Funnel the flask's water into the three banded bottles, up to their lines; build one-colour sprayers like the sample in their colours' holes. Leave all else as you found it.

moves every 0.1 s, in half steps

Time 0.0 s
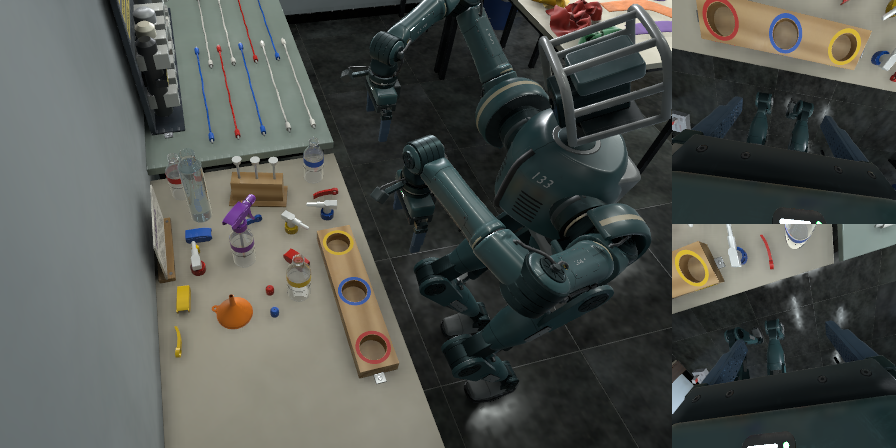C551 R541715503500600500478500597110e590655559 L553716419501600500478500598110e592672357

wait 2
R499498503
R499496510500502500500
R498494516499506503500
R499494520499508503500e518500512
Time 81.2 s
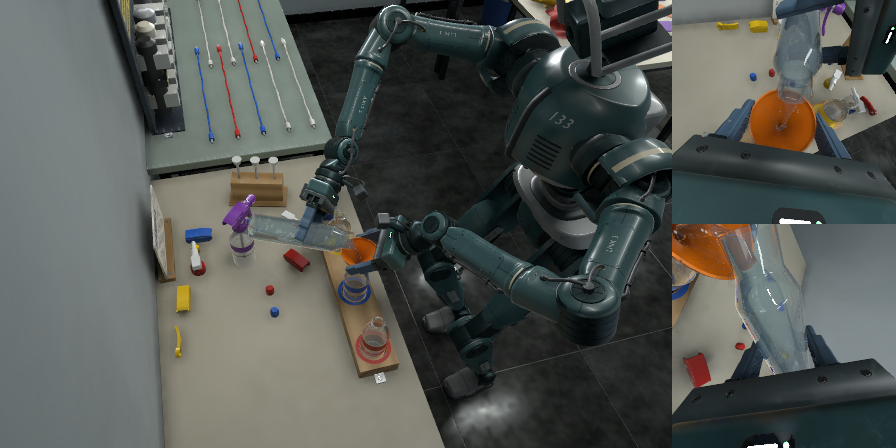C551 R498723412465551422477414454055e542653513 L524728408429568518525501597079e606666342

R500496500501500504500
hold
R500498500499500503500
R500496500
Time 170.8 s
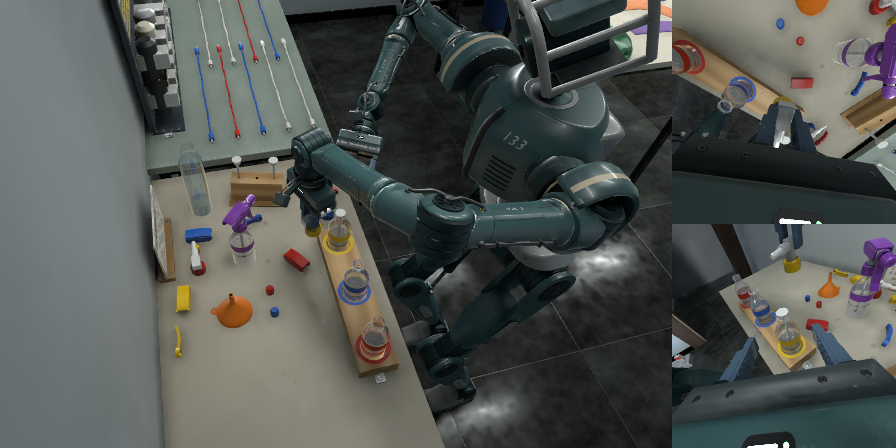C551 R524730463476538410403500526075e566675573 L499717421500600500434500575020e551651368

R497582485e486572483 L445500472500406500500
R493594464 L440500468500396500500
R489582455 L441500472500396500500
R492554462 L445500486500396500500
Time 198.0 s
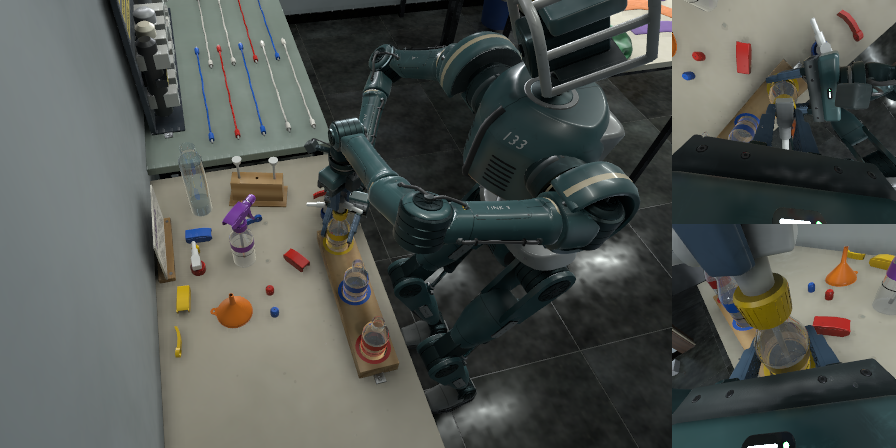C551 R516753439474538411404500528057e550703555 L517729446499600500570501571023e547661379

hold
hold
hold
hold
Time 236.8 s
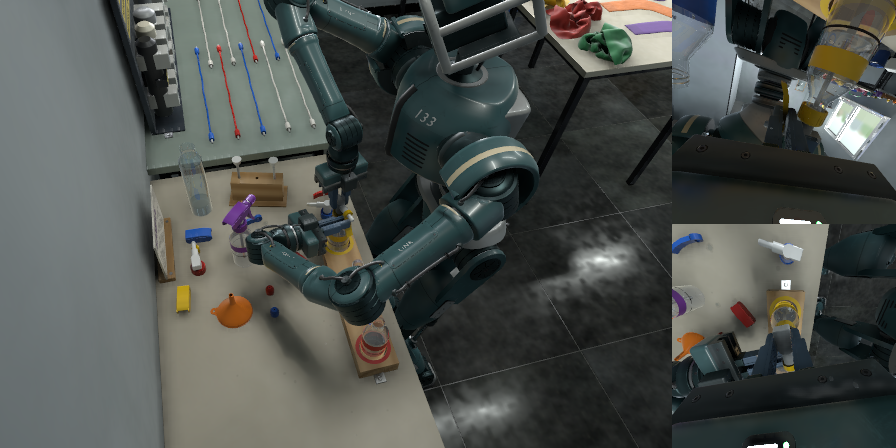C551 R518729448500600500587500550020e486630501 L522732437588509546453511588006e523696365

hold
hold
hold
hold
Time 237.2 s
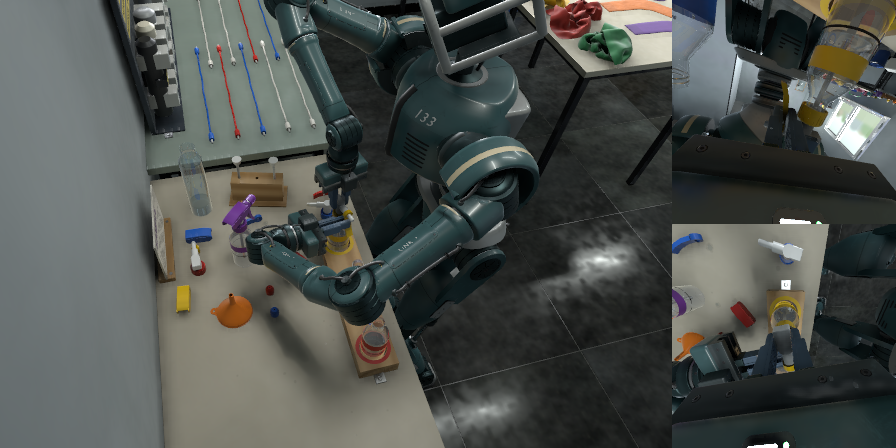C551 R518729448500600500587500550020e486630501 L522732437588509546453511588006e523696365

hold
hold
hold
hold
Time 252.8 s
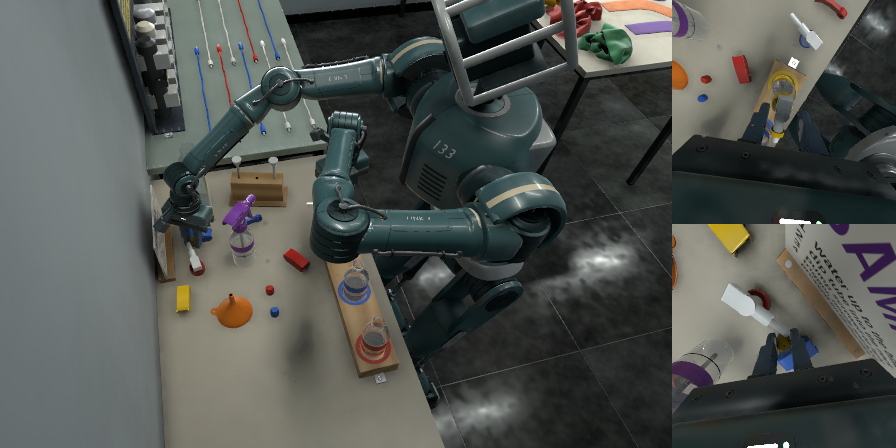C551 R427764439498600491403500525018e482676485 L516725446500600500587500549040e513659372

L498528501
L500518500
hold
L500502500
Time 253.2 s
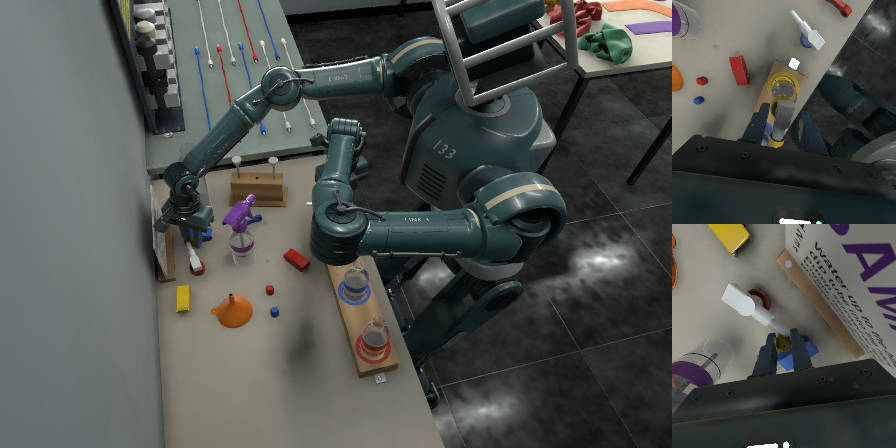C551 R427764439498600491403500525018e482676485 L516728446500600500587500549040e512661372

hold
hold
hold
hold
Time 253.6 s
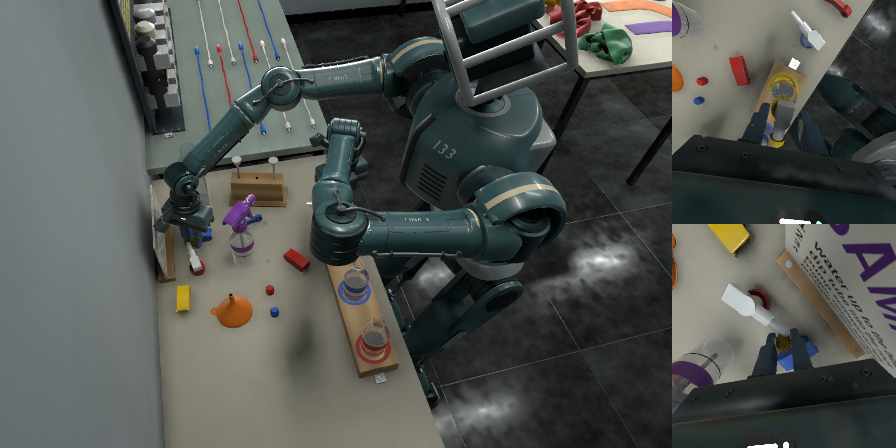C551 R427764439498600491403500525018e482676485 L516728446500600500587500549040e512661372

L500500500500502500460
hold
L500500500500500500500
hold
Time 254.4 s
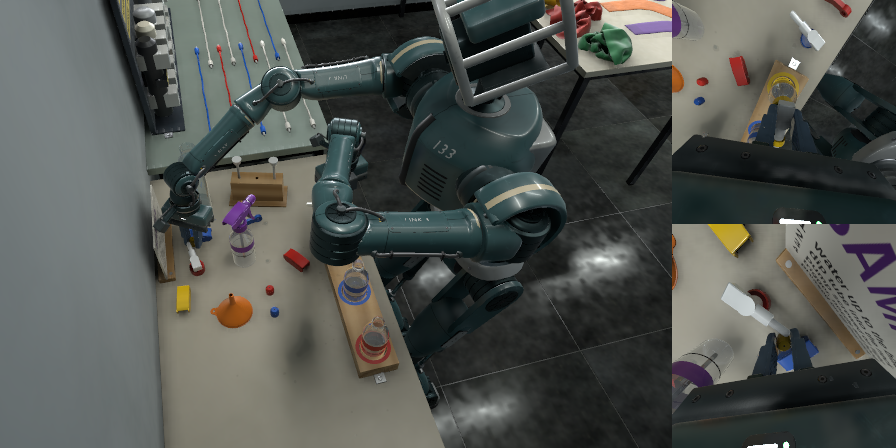C551 R427764439498600491403500525018e482676485 L516728446500600500587500549020e512661372

hold
hold
hold
hold
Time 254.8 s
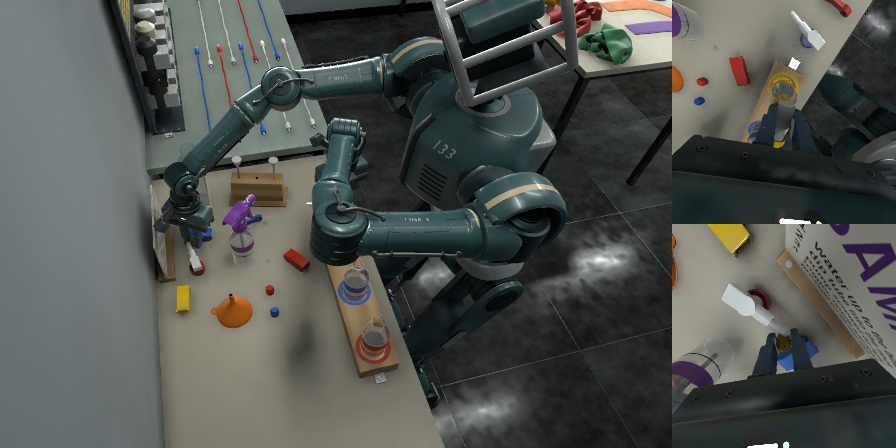C551 R427764439498600491403500525018e482676485 L516728446500600500587500549020e512661372

hold
R500482500 L500500500500486500500
R500460500 L499500498500466500500
R499426498498500501500 L496500498500438500500
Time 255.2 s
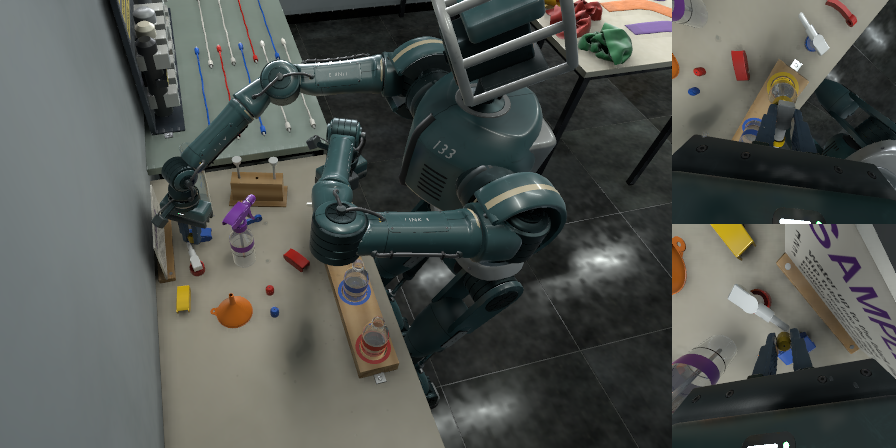C551 R427758439498600491403500525018e482673486 L516728446500600500577500563020e512661372

R501400497497500499500 L495500496500414500500
R500382500497500499500 L497500495500398500500
R504380499494500499500 L498500494500392500500
R513386501488498501500 L498500494502390499500
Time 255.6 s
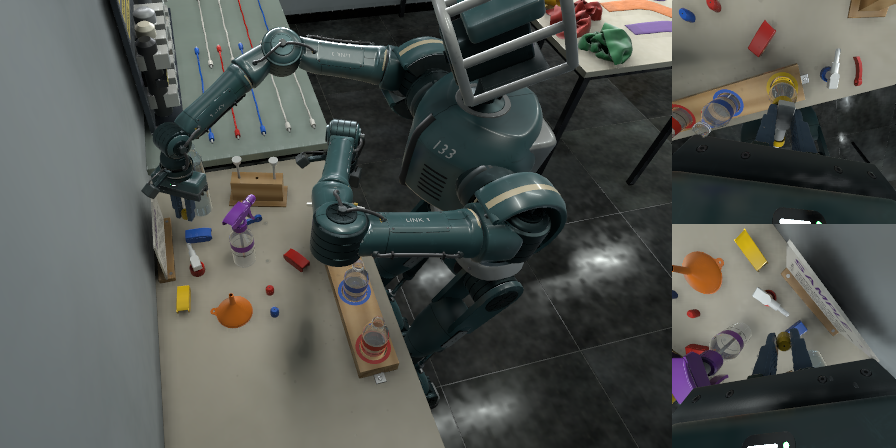C551 R428733438497599488403500525018e482657492 L515728445499600500513500599020e513660372

R524400503482498502500 L499500496501392497500
R542422508473496503500 L501500494501392497500
R559440509463494506500 L501500494500390500500
R577462514452492508500 L501500494500390500500
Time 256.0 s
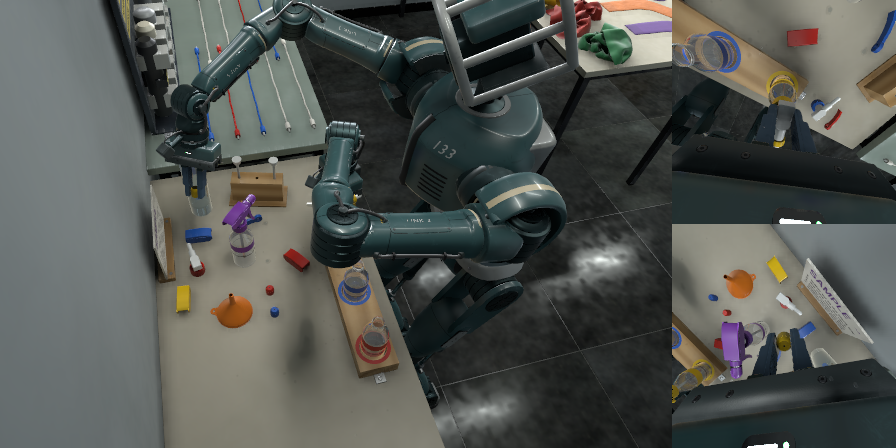C551 R438717440494594466402501521018e487647512 L516728443500600500438500578020e513660370

R593476517445490508500 L502502496500390500500e502488499
R607486520438490508500 L503502498500394500500
R613490521433490508500 L504502499501402502500
R615492522432488509500 L504502499503426501500
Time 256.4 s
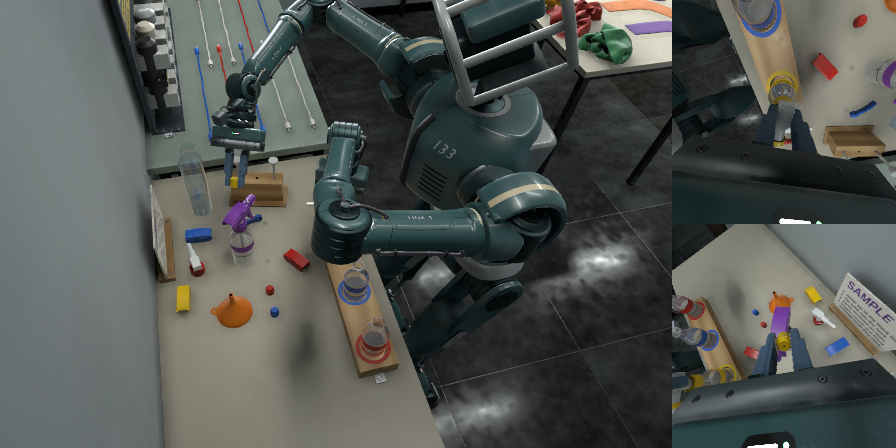C551 R458714444492573432401503515018e501655543 L516728443500600499403500523020e513658370

R613490525433488511500 L500502500503452501500
R596490525443492509500 L498500501503476501500
R578492523452494508500
R570496518460492508500
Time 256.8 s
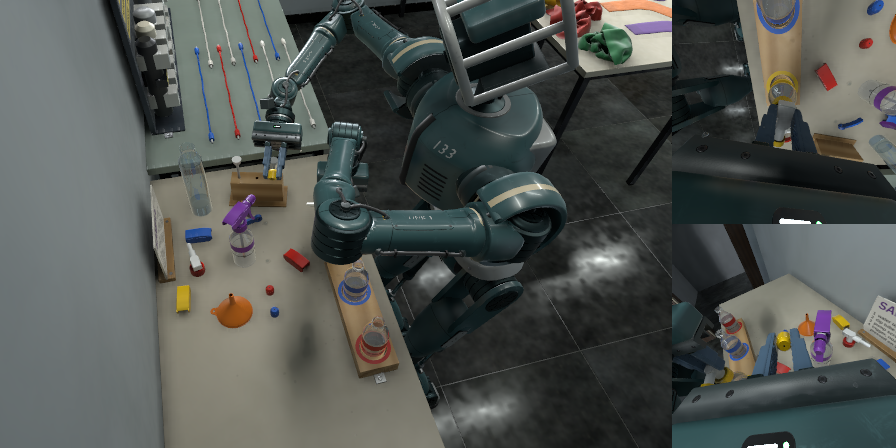C551 R480711450494534406400501506018e522671561 L517728442500600499400500501020e513657370

R571498520461494507500
R575498522460494508500
R576500524460494508500
R583514527464494507500
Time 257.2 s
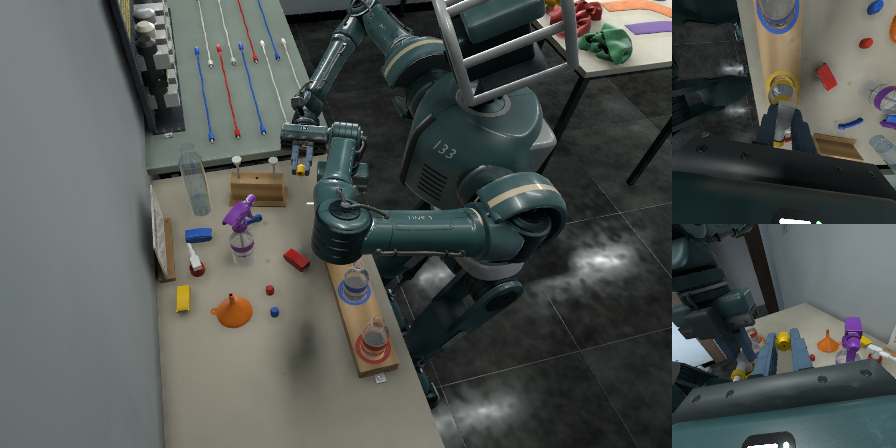C551 R497711455497505400400498502018e532672566 L517728442500600499400500501020e513657370

R591534528468494507500
R589556529479496504500
R583570527491498504500
R564560520497498502500
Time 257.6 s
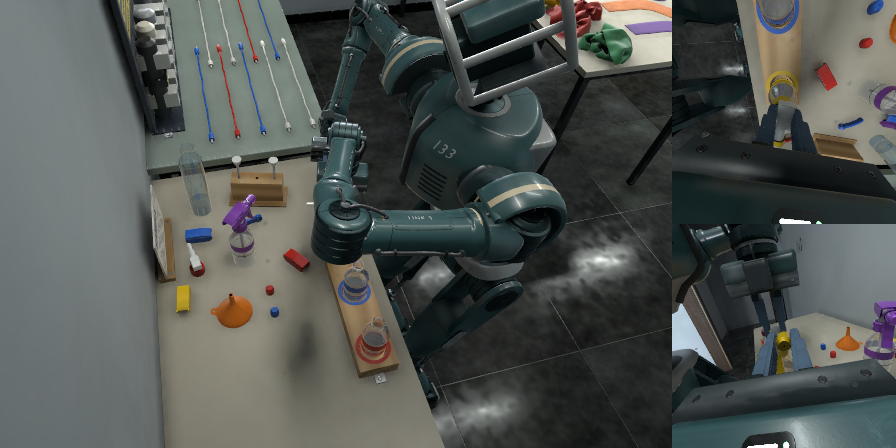C551 R515723461499492400400496502018e534674566 L517728442500600499400500501020e513657370

R542542513
R521522506
R508508502
hold
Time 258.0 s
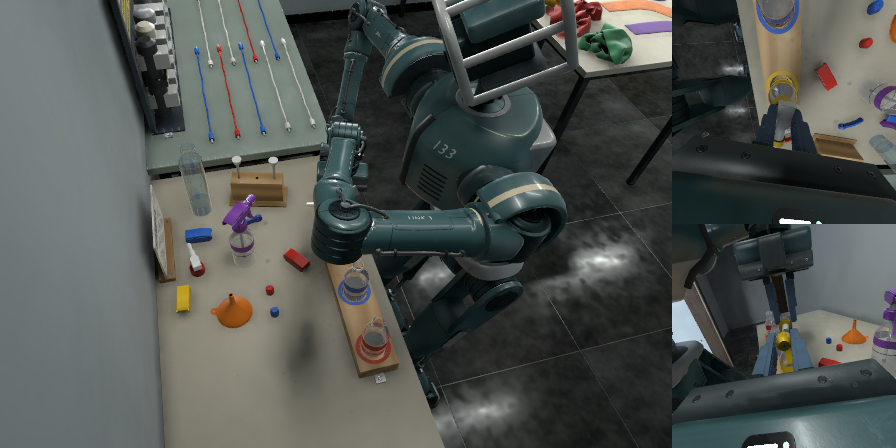C551 R519727462499492400400495501018e533676566 L517728442500600499400500501020e513657370

hold
hold
hold
hold
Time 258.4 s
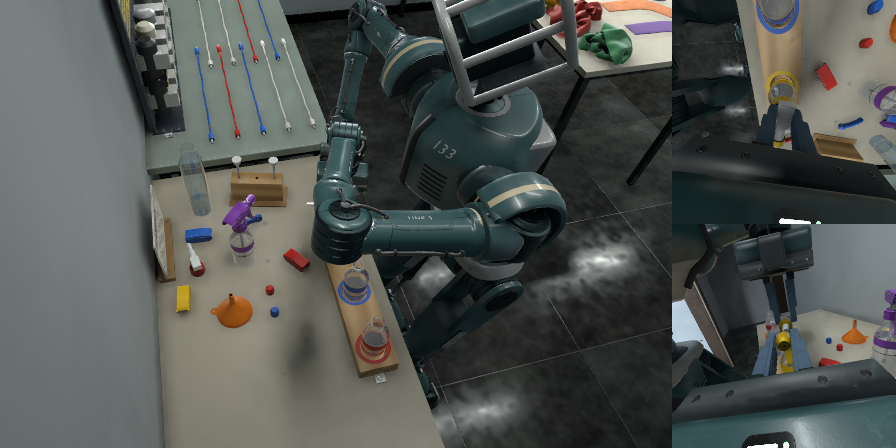C551 R519727462499492400400495501018e533676566 L517728442500600499400500501020e513657370

hold
hold
hold
hold
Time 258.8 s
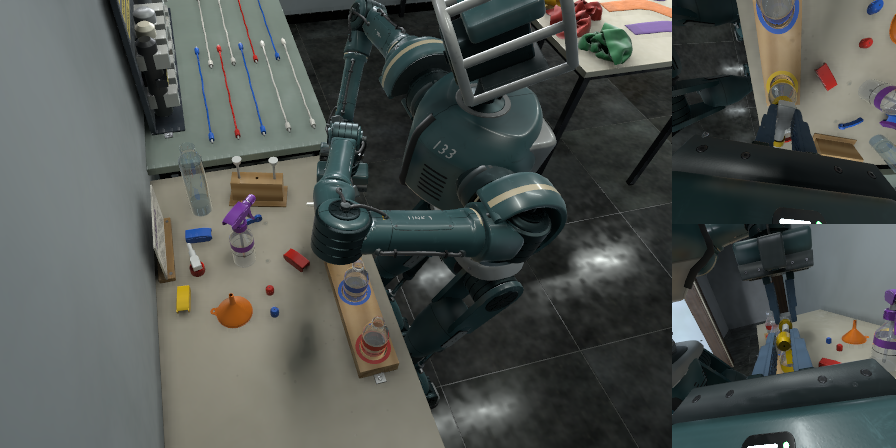C551 R519727462499492400400495501018e533676566 L517728442500600499400500501020e513657370

hold
hold
hold
hold
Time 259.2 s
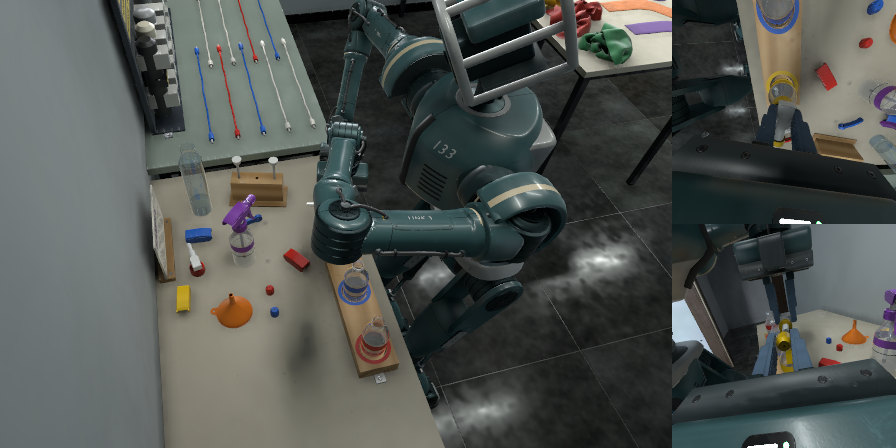C551 R518727462499492400400495501018e533676566 L517728442500600499400500501020e513657370

hold
hold
R497498499
R496494498497502499500
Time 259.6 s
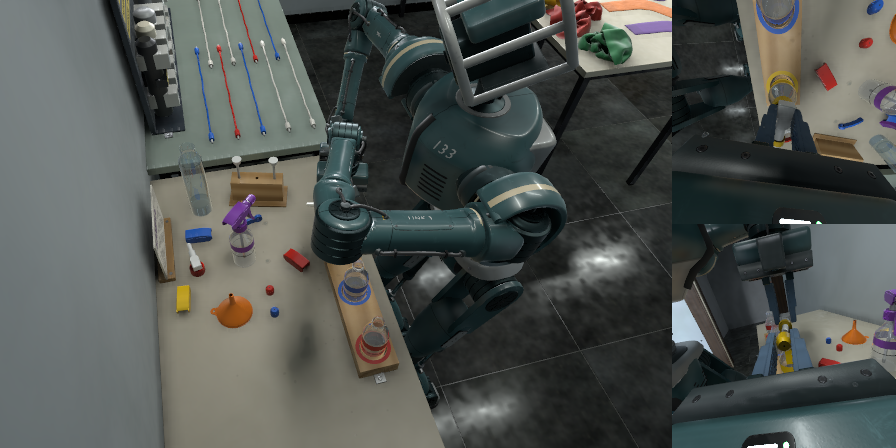C551 R518726462499492400400495501018e533676566 L517728442500600499400500501020e513657370

R497492495496502501500
R498494489
R498496487
R498498482
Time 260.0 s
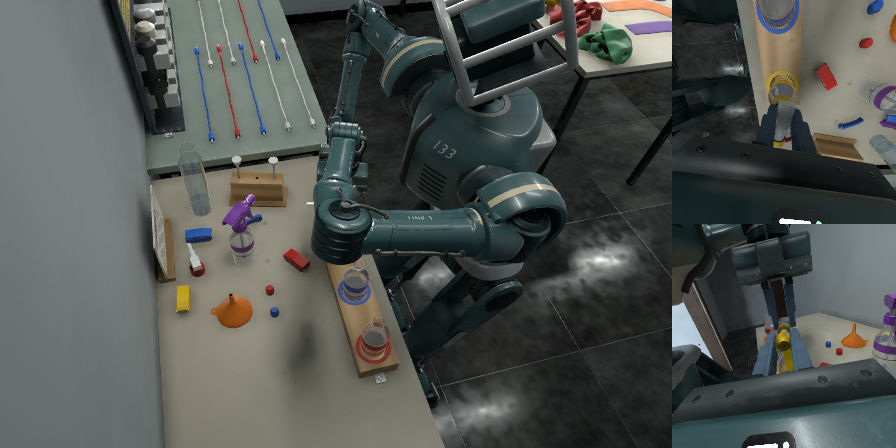C551 R518725460499490401400495502018e532677565 L517728442500600499400500501020e513657370

R499500481
R501500483
R501500487
hold
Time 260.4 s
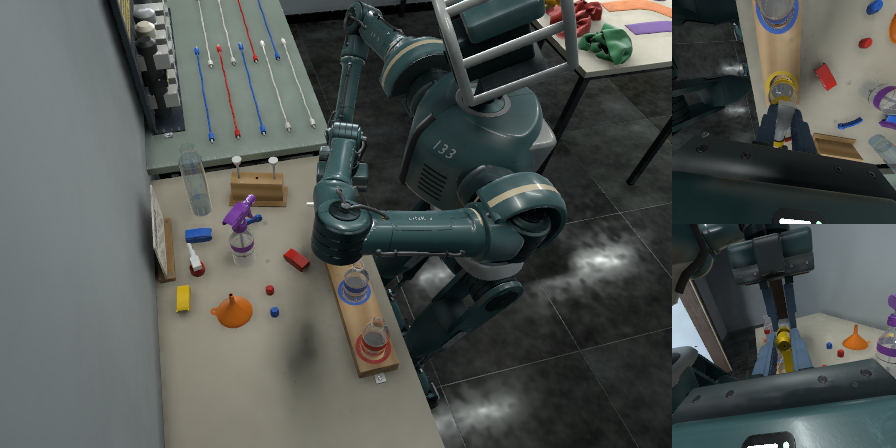C551 R518725457498490401400495502018e531678565 L517728442500600500400500501020e513657370

hold
R499500496
hold
hold
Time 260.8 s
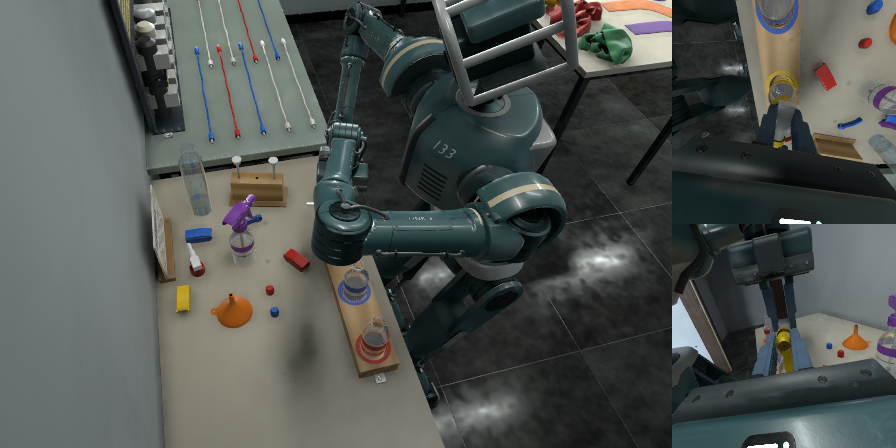C551 R518725457499490401400495502018e531679565 L516728442500600500400500501020e513657370

R500500493 L502500506
R499498488 L501500509
R501498483 L501500512504500499500
R499498474 L501500516506498498500
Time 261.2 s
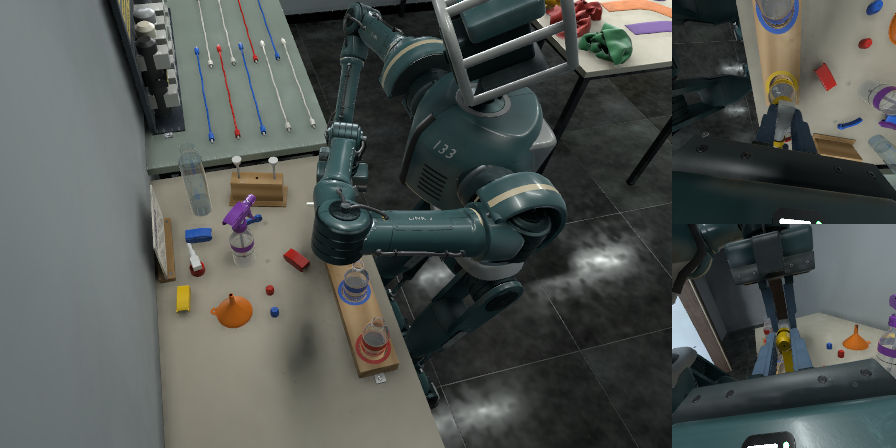C551 R518725455498490401400495502018e530679564 L516728442500600499400500500020e513657370

R501498468 L502500521507498500500
R501496466 L503500527510500501500
R501496466 L502500528
R502496470 L502500528512500499500
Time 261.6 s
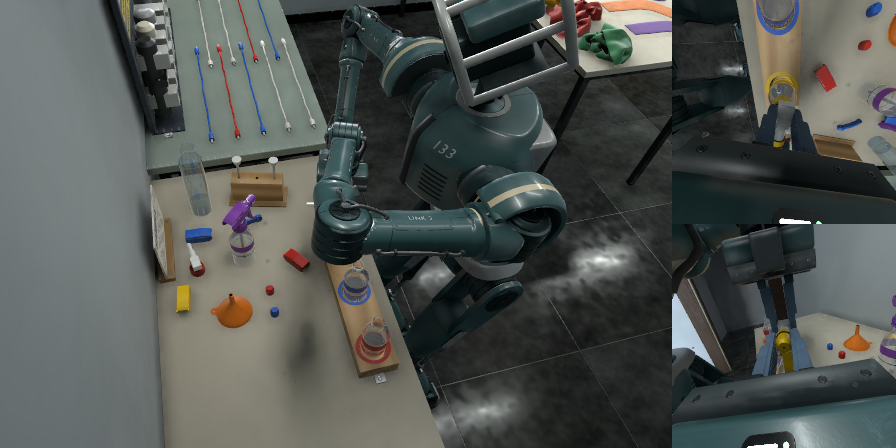C551 R518725454498490400400495502018e529680564 L517728442500600499400500500020e513657370

R501496473 L501500526
R502496477 L501500523509500499500
R500496486 L502500521507500500500
R502496492 L501500516
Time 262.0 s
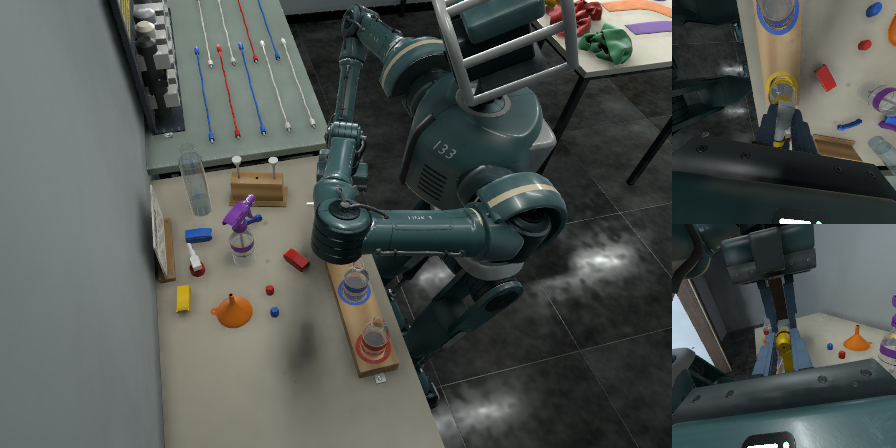C551 R517725454498490400400495502018e529680564 L517728442500600499400500500020e513657370

R502496496 L501500512507500500500
R501498497 L501500509504500499500
hold
hold
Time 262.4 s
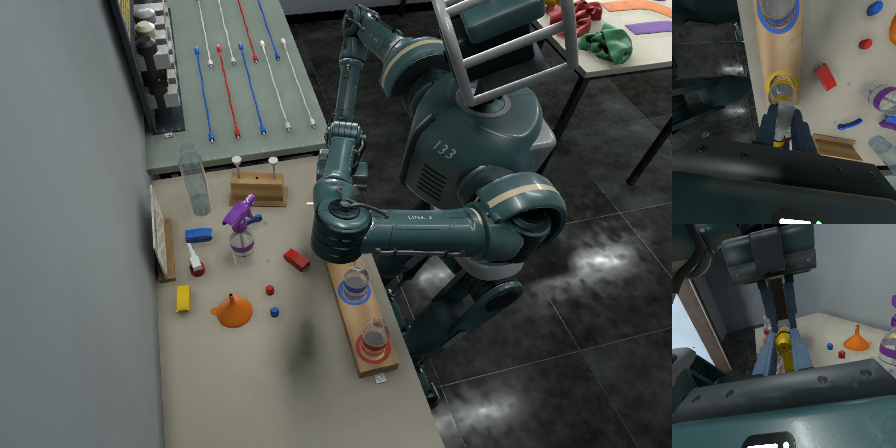C551 R517725455499490400400495502018e529680564 L516728443500600499400500500020e513657371

hold
hold
L502500506
R501498497
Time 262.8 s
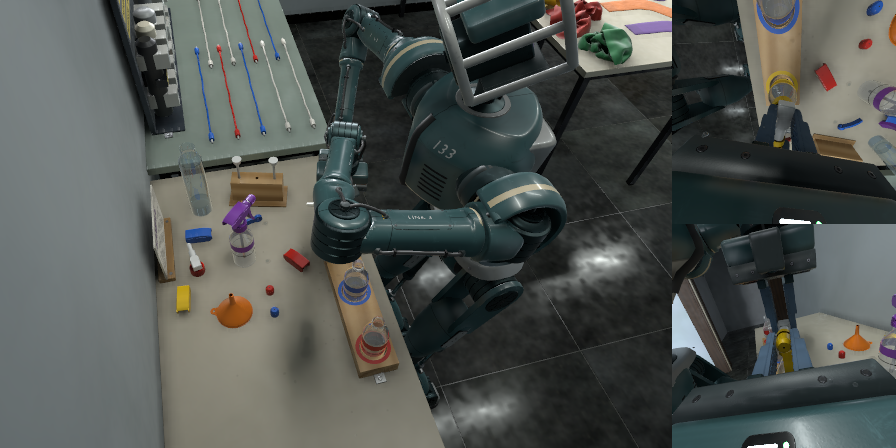C551 R518725455499490400400495502018e529680564 L517728443500600499400500500020e513657371

R500498500 L501500504503500501500
R501500502
R501500504 L501500502502500499500
R499500506 L500502500500500500500
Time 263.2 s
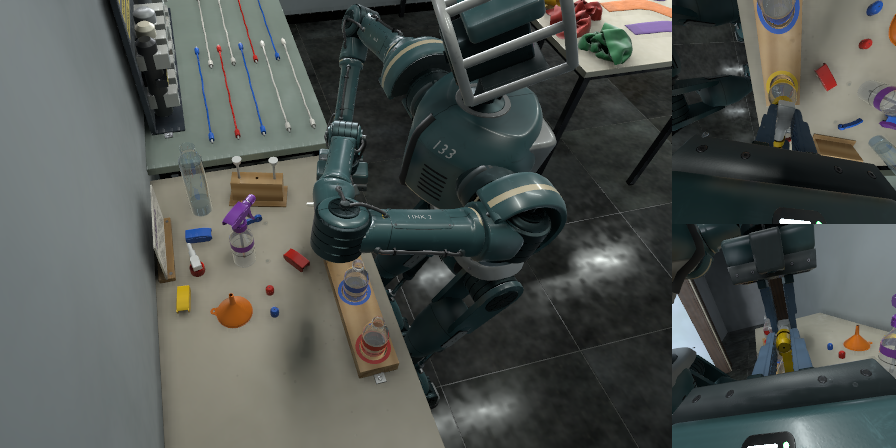C551 R518725455499490401400495502018e529680564 L517728443500600498400500500020e513657371

R499502506
hold
hold
hold
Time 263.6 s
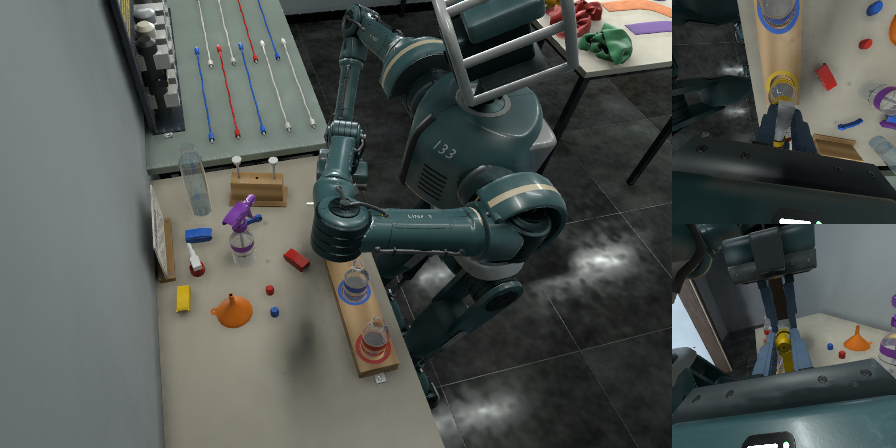C551 R518725455499490401400495502018e529680564 L517728443500600498400500500020e513657371

hold
hold
hold
hold
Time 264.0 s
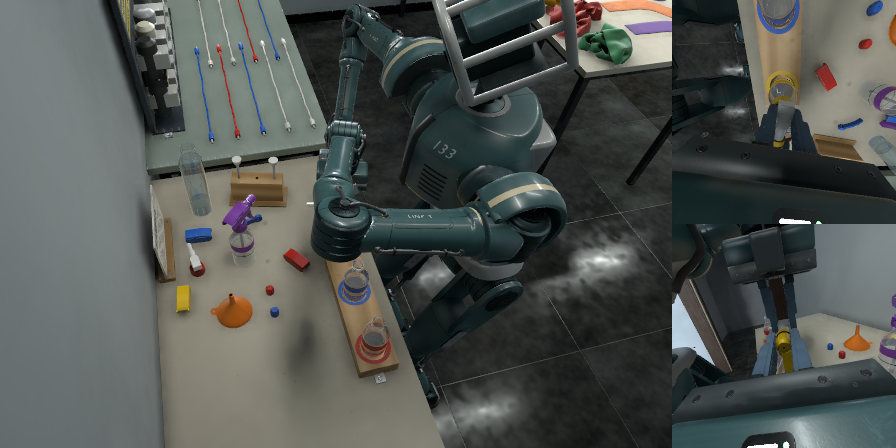C551 R518725455499490401400495502018e529680564 L517728443500600498400500500020e513657371

hold
hold
hold
hold
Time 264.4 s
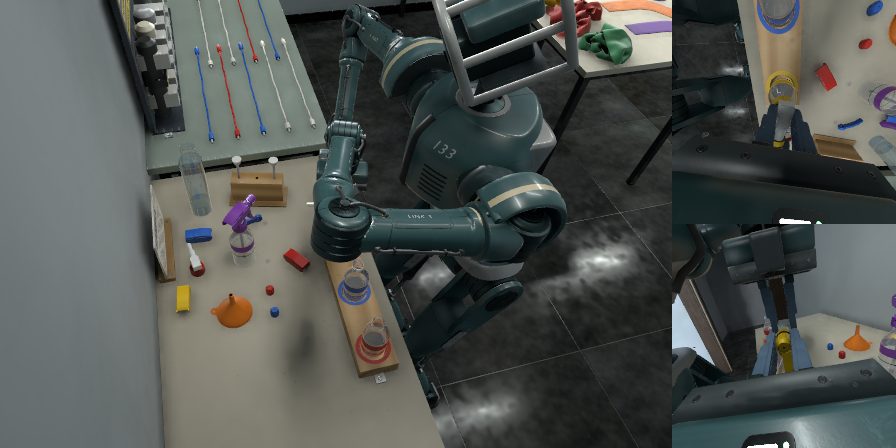C551 R518725455499490401400495502018e529680564 L517728443500600498400500500020e513657371

hold
hold
hold
hold
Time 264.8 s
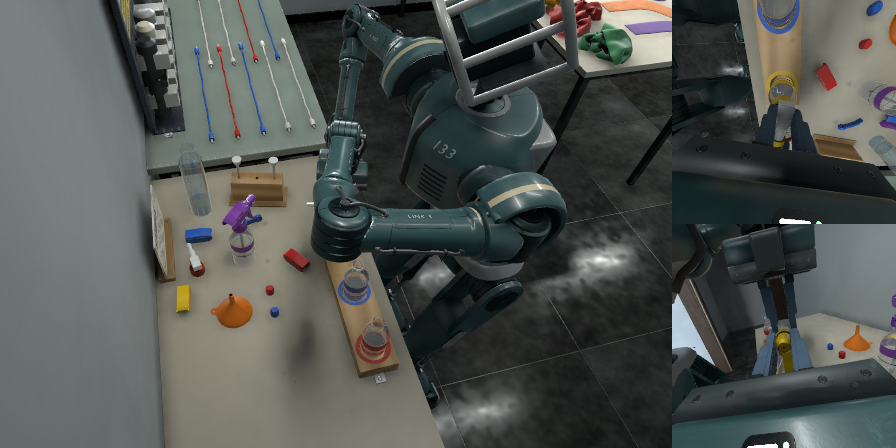C551 R518725455499490401400495502018e529680564 L517728443500600498400500500020e513657371

hold
hold
hold
hold
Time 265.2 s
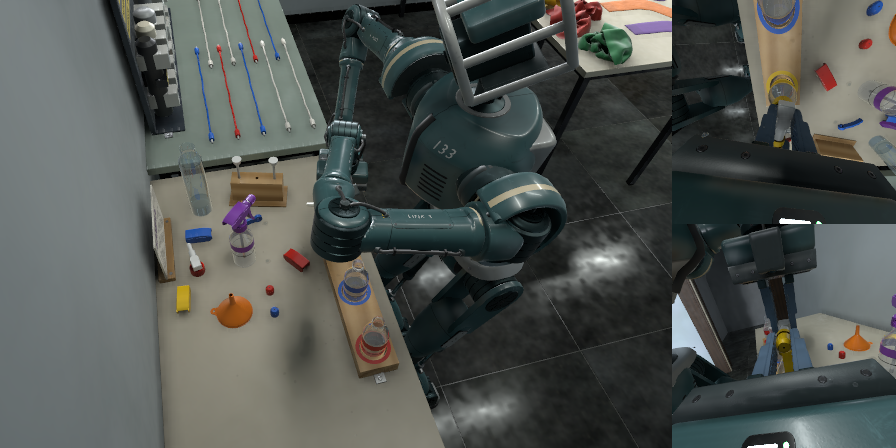C551 R518725455499490401400495502018e529680564 L517728443500600498400500500020e513657371

hold
R499502506500500500517 L499502498500500500525
hold
hold
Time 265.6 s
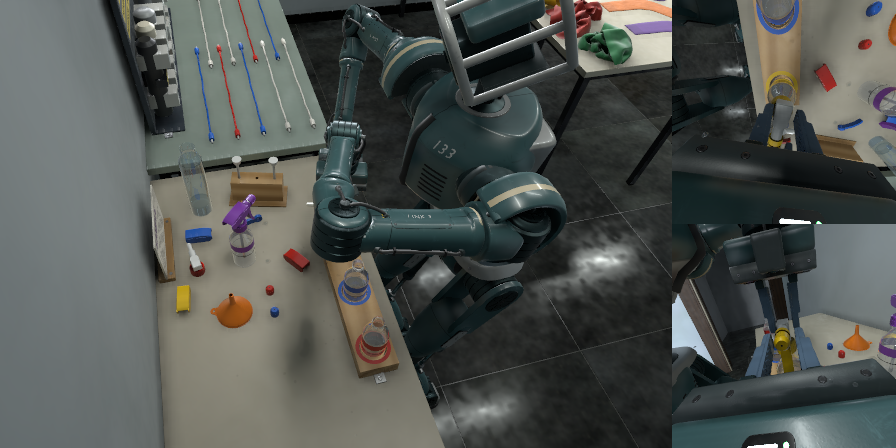C551 R517726456499490401400495502034e530680564 L516729443501600498400501500034e513657371

L502500499
hold
hold
R499500503 L500496500
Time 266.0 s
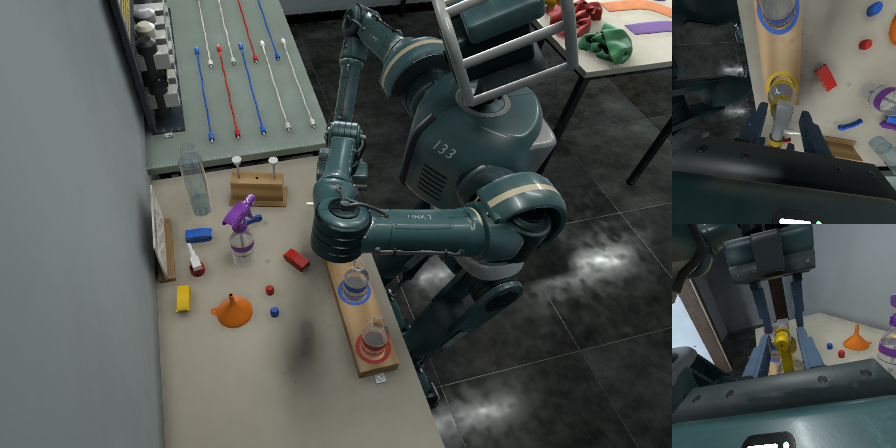C551 R517726456499490401400495502035e530680564 L517729443500600498400500500045e513657371

R501500516 L500484500
R501500531 L497468499
R499498549 L493448497501500502500
R490490553 L480440492502498503500
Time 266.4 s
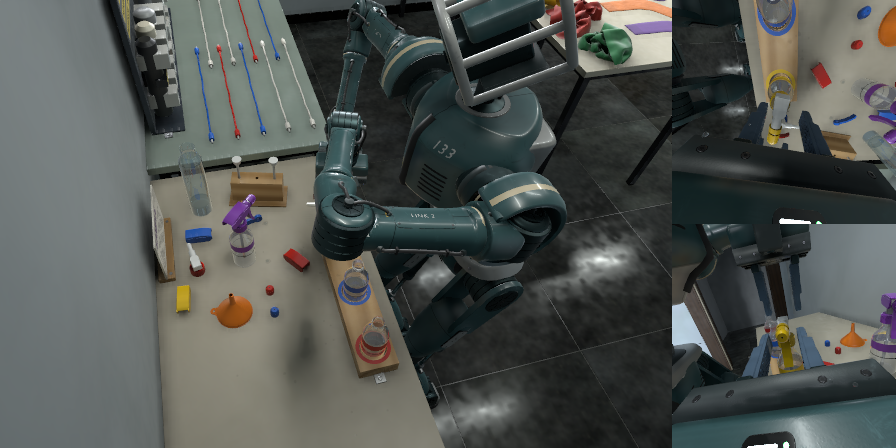C551 R517725463499490401400495502035e533676566 L515720442499600499400499500045e514654370

R469466526 L448456477506498506500
R450442490 L412478462510498508500
R438428465 L391492452511496509500
R432422456 L385498450512496511500
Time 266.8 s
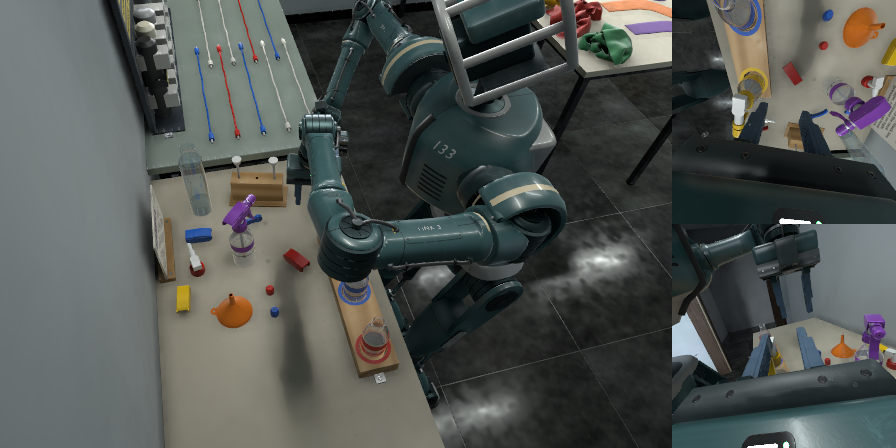C551 R508715462499490401400495501035e536672567 L500715435495600505400495498045e516653360

R435424457 L382500449512496511500
R443432461 L382500449512496511500
R459450472 L382498449513496513500e510512472
R476470485 L383500448513496513500e507516478
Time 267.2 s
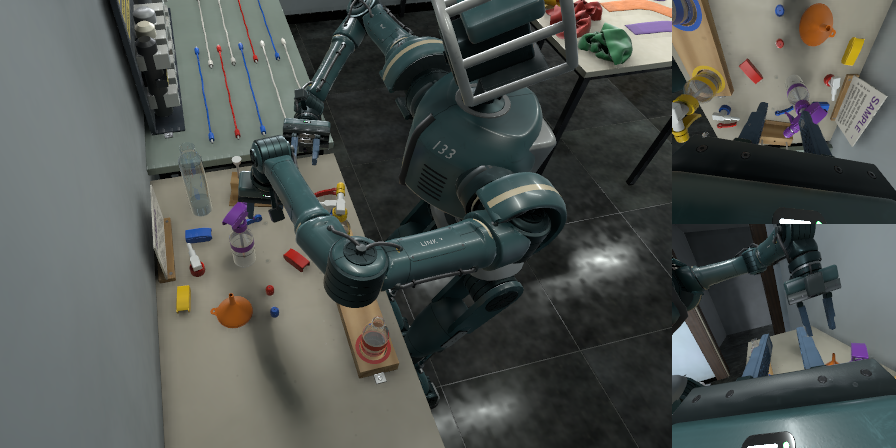C551 R496700453500490400400495501035e533673566 L472715422485598515401486494045e519657352

R490486492497502499500 L385502450512496514500
L386508451512496514500
L387516453513494513500
L390528453513494513500
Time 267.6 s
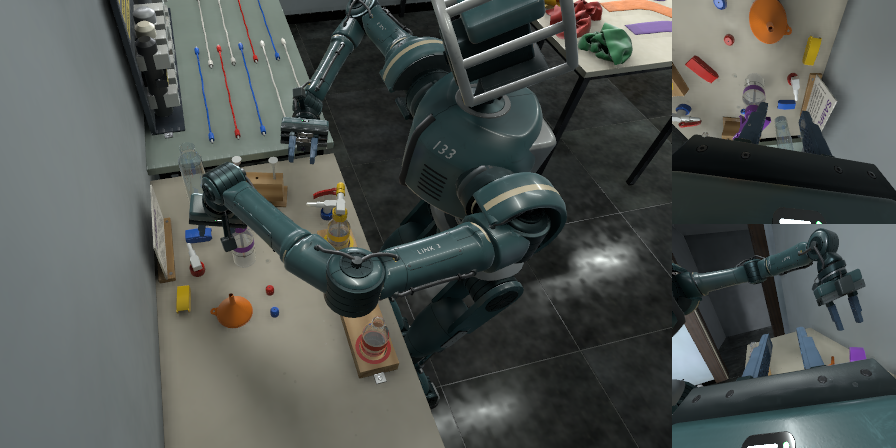C551 R495699453499489401400495502035e532673566 L447718411476594524403479488045e518663351

L397540458512496511500
L408542463511496509500
L433534475508498509500
L458522485504498507500
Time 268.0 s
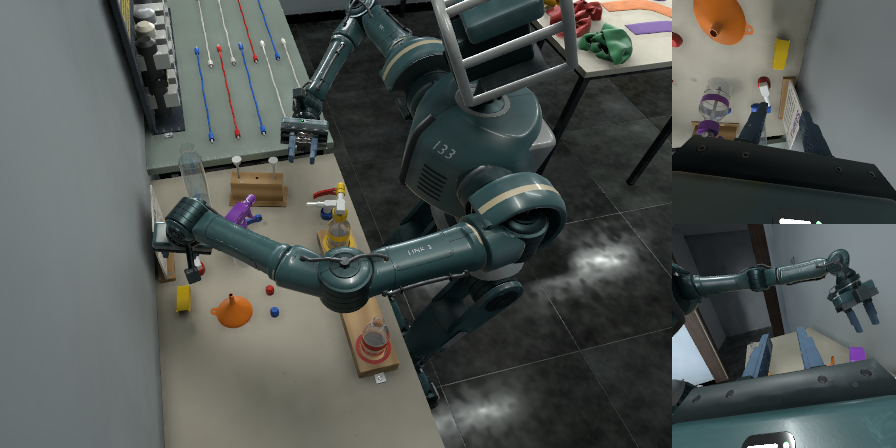C551 R495699453499489401400496502035e532673566 L431725404471591529405474485045e516672357

L481508496
L494502502501500502500
hold
hold
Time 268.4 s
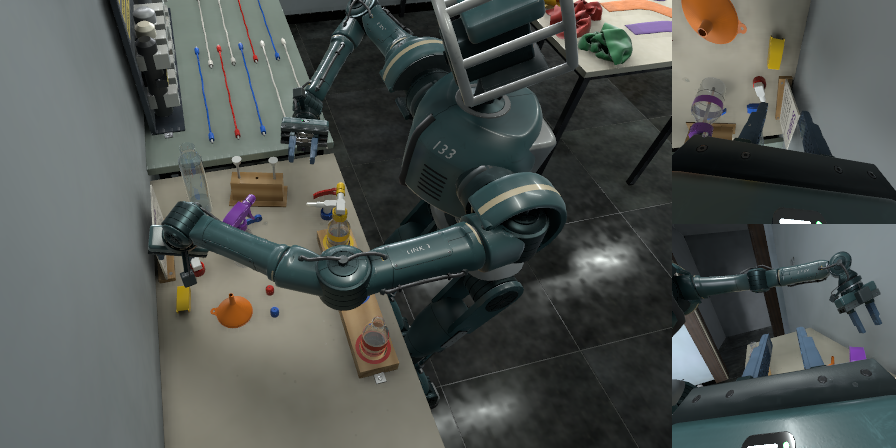C551 R495699453499489401400495502035e532673566 L429726403469590530405473484045e515673359

hold
hold
hold
hold
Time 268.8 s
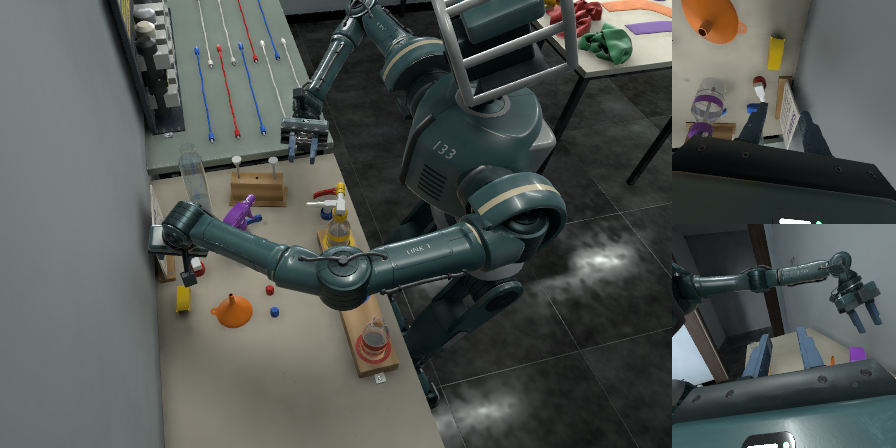C551 R495699453499489401400495502035e532673566 L429726403469590530405473484045e515673359

L498500501
R500502500
R500508500e500506500 L501508502e500506500
R500522500e500520500 L501522502e500520500
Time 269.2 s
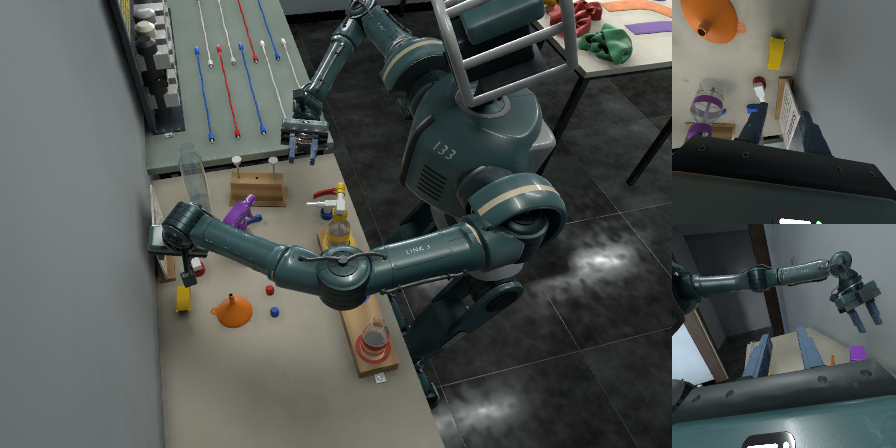C551 R495700453499489401400495502035e532673566 L429727404469590530405473484045e515674359

R500536500e500532500 L500538500e500534500
R498548501e497538499 L500548500e500542500
R498542501e497536499 L500542500e500538500
R500536500e500534500 L500536500e500534500
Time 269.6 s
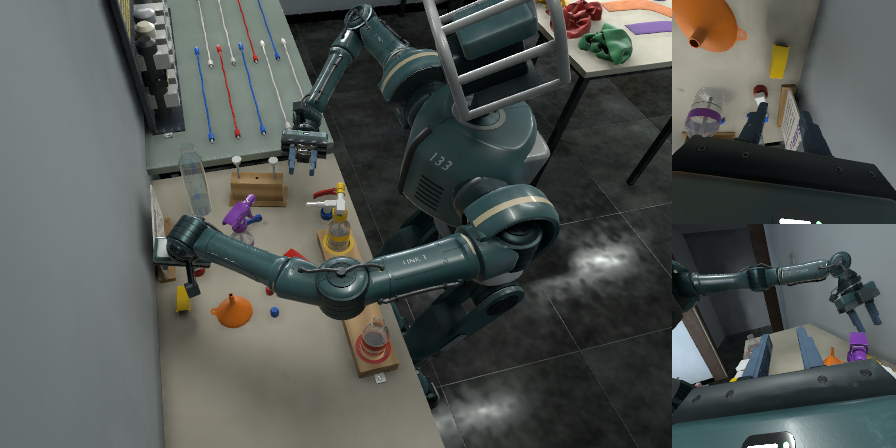C551 R495709453499489401400496502035e531681565 L429736404469590530405473484045e515682359

R502534499e500534500 L500532500e500534500
R502532499e501532502 L500530500e500532500
R500530500e501530502 L500530500e500530500
R500530500e500530500 L500532500e500530500
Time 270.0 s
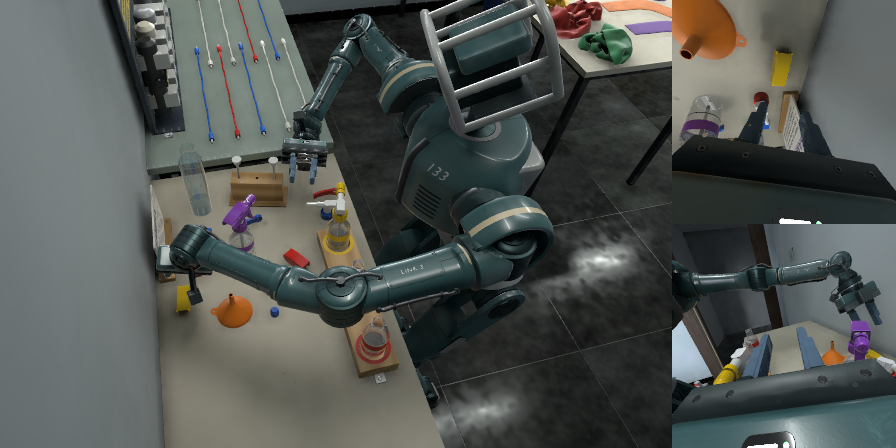C551 R495717453499489401400495502035e531688565 L429744404469590530405473484045e515688359

R500530500e501530502 L500530500e500530500
R500530500e501530502 L500530500e500532500
R500530500e501530502 L500528500e500532500
R500532500e500532500 L500532500e500532500
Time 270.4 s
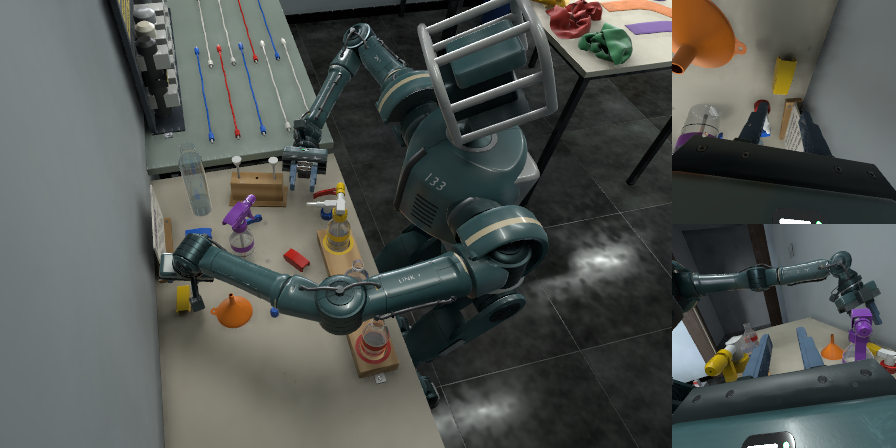C551 R495723453499489401400495502035e531695565 L429750404469590530405473484045e515695359

R500534500e500532500 L500534500e500532500
R500530500e501530502 L500530500e500530500
R500528500e501530502 L500528500e500530500
R500524500e504530502 L500524500e500528500
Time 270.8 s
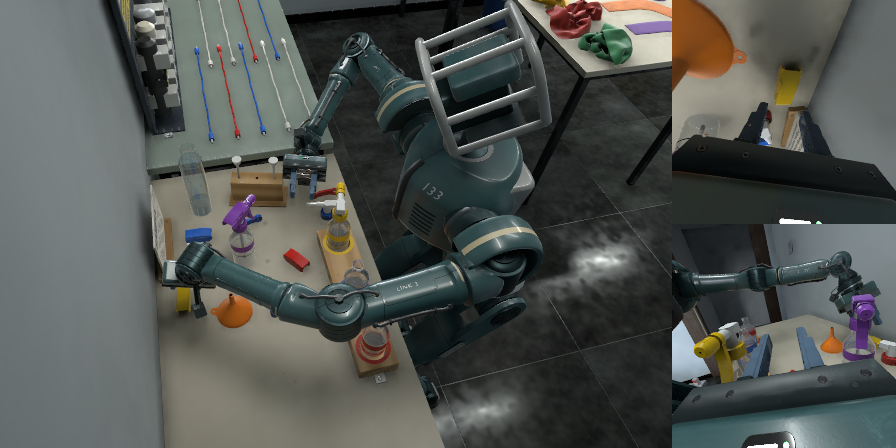C551 R495730453499489401400496502035e531701565 L429757404469590530405473484045e515702359

Re507522503 Le499518498
hold
hold
L500502500
